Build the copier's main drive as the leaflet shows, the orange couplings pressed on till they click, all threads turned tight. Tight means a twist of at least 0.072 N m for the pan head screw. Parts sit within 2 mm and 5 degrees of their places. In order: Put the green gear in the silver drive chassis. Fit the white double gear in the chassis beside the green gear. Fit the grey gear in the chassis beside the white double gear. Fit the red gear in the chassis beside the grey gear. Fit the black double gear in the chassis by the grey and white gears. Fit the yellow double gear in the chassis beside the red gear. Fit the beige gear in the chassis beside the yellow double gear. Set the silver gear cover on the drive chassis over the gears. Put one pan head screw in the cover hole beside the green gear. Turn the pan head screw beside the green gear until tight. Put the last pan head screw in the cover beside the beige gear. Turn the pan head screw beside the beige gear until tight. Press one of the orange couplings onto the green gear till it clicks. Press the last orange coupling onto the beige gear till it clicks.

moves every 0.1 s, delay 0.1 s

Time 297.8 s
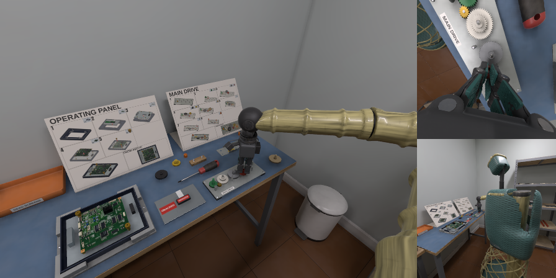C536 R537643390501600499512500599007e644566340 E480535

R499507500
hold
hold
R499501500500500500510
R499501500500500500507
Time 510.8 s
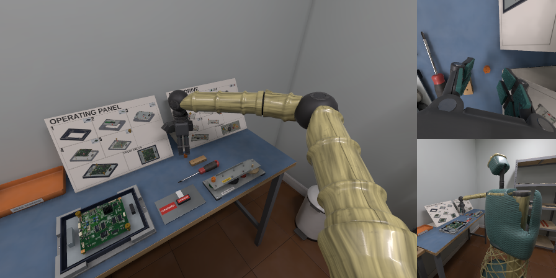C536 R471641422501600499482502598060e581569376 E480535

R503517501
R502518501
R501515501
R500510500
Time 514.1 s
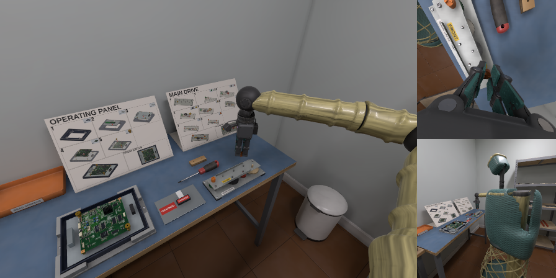C536 R537629400500600499508501600014e640570344 E480535

R524503491499503499500
R515506495500502499500
R508511497
R503513498
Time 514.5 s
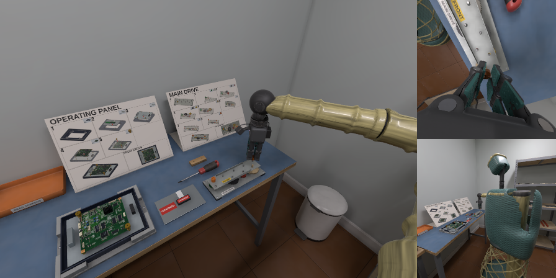C536 R547631397501600499512501599014e649572336 E480535

R501513499
R500511500
R500506500
hold
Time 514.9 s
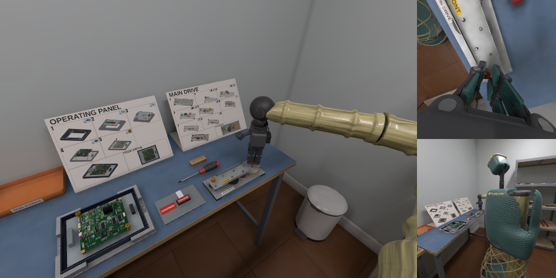C536 R548636397501600499512501599014e650574335 E480535

hold
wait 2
R499502499
R499505499
R500506499
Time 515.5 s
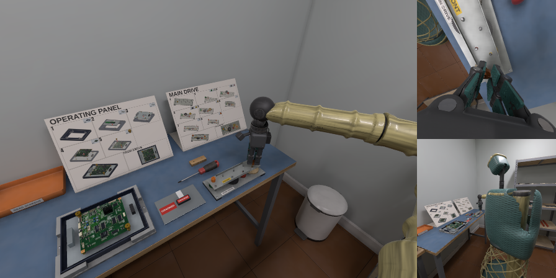C536 R548637397501600499512501599014e650574335 E480535

R500505500
hold
hold
hold
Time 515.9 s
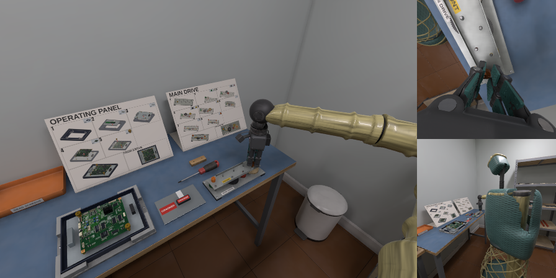C536 R548639397501600499512501599014e650574335 E480535

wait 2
R499505500
R499509500
R499511500
R499512500
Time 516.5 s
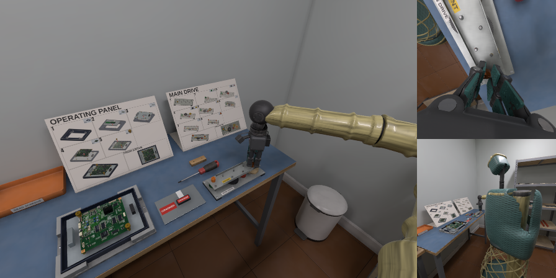C536 R548640397502600499512501599014e650574335 E480535

R500512500
hold
hold
R499505500
R499502500
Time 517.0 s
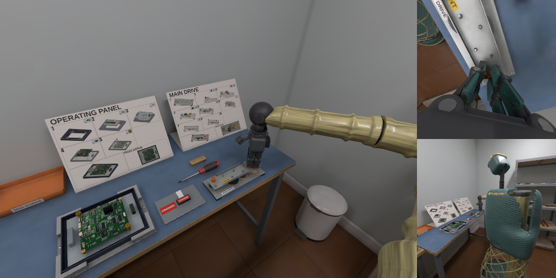C536 R548641397502600500512500599014e650575336 E480535

R499499500
R499497500500500501500
hold
hold
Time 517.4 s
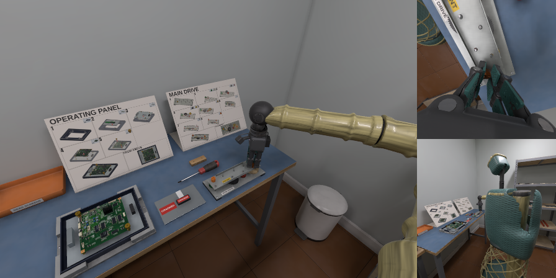C536 R548640396501600499512501599014e650574335 E480535

hold
R499499500
R499500500500500500510
R499501500500500500508
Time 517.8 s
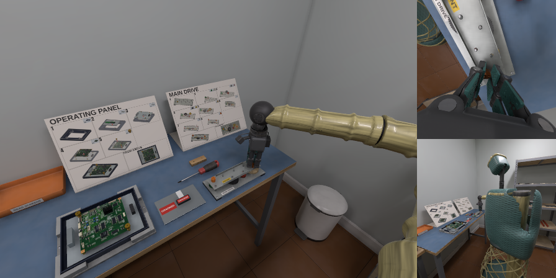C536 R548640396501600499512501599014e650575335 E480535

hold
hold
hold
hold
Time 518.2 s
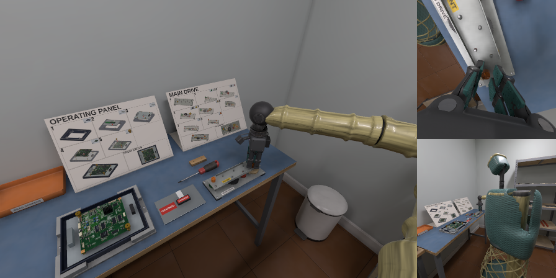C536 R548641397501600499512501599022e650575335 E480535

hold
R500491499
R499481499e501500499
R497468499
R493460498500500500540
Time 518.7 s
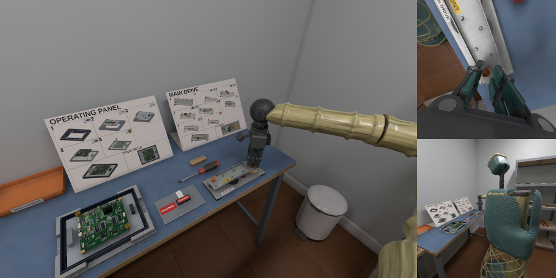C536 R548637397501600499512501599022e650574335 E480535

R480458495500500500540
R468463491500500499540
R459472489500500499540
R455478489499500500540
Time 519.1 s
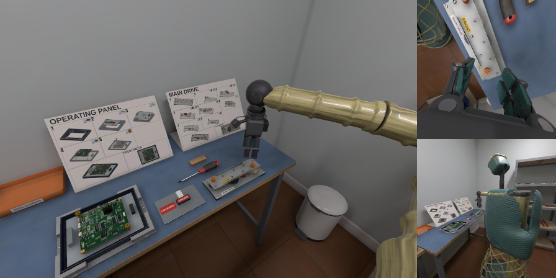C536 R540620395501600499512501599066e645568339 E480535

R454481488499500500535e469486526
R454481488e470486524
R459484489e473487520
R467486491e476489516
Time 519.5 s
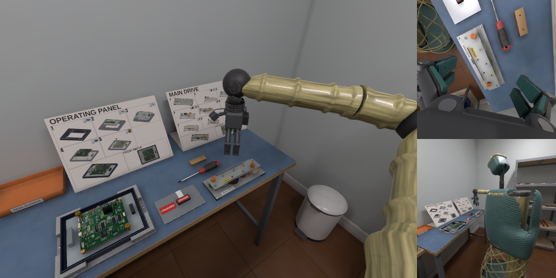C536 R520611389501600499512501599112e632561350 E480535

R477491494
R485494497
R493497498
hold
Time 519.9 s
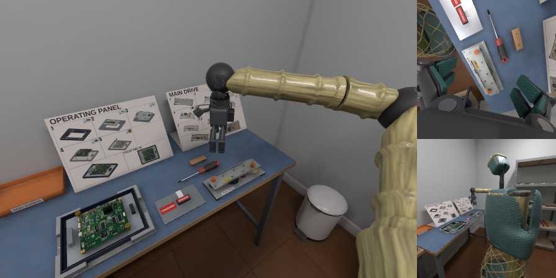C536 R509606387501600499512501599112e624557355 E480535

R500500499
hold
hold
hold
